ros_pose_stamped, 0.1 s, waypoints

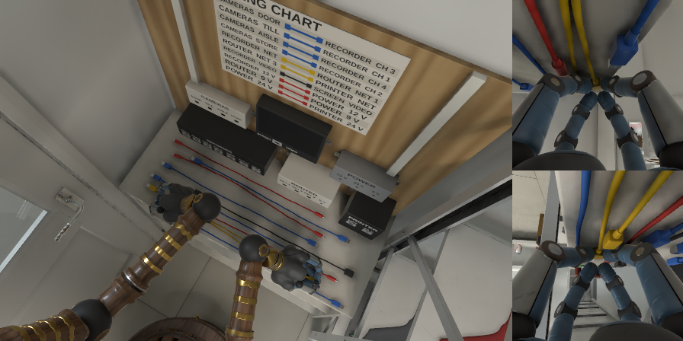R 607 -269 25, 14 -68 -72, 80 -35 49, 14, tips 0 -20 178, 21 3 178, 0 14 175, -14 0 175. L 587 293 27, -8 69 -72, -64 -59 -50, 12, tips 0 19 177, 19 -5 177, 0 -13 175, -12 1 175. Base. Camera 409 -166 1264, 33 17 -93, 48 -88 0
right_pose: {position: {x: 0.6075, y: -0.2686, z: 0.0255}, orientation: {x: 0.816, y: 0.440, z: -0.109, w: 0.359}}
right_gripper: {position: 0.0140}
right_thumb: {thumb_x: 0.0000, thumb_y: -0.0195, thumb_z: 0.1775}
right_index: {index_x: 0.0207, index_y: 0.0027, index_z: 0.1780}
right_middle: {middle_x: -0.0001, middle_y: 0.0141, middle_z: 0.1755}
right_ring: {ring_x: -0.0137, ring_y: 0.0003, ring_z: 0.1753}
left_pose: {position: {x: 0.5870, y: 0.2926, z: 0.0267}, orientation: {x: -0.877, y: 0.301, z: 0.161, w: 0.337}}
left_gripper: {position: 0.0120}
left_thumb: {thumb_x: 0.0000, thumb_y: 0.0187, thumb_z: 0.1773}
left_index: {index_x: 0.0187, index_y: -0.0048, index_z: 0.1770}
left_middle: {middle_x: 0.0002, middle_y: -0.0129, middle_z: 0.1753}
left_ring: {ring_x: -0.0119, ring_y: 0.0006, ring_z: 0.1752}
base: {forward: 0.0000, left: 0.0000, turn_left: 0.000}

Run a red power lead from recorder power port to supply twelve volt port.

right_pose: {position: {x: 0.6074, y: -0.2686, z: 0.0255}, orientation: {x: 0.815, y: 0.443, z: -0.104, w: 0.359}}
right_thumb: {thumb_x: 0.0000, thumb_y: -0.0196, thumb_z: 0.1777}
right_index: {index_x: 0.0208, index_y: 0.0027, index_z: 0.1781}
right_middle: {middle_x: -0.0001, middle_y: 0.0146, middle_z: 0.1755}
right_ring: {ring_x: -0.0142, ring_y: 0.0003, ring_z: 0.1753}
left_pose: {position: {x: 0.5875, y: 0.2924, z: 0.0263}, orientation: {x: -0.877, y: 0.301, z: 0.160, w: 0.337}}
left_gripper: {position: 0.0128}
left_thumb: {thumb_x: 0.0000, thumb_y: 0.0193, thumb_z: 0.1779}
left_index: {index_x: 0.0194, index_y: -0.0044, index_z: 0.1771}
left_middle: {middle_x: 0.0001, middle_y: -0.0141, middle_z: 0.1755}
left_ring: {ring_x: -0.0129, ring_y: 0.0005, ring_z: 0.1752}
base: {forward: -0.0004, left: -0.0005, turn_left: 0.000}
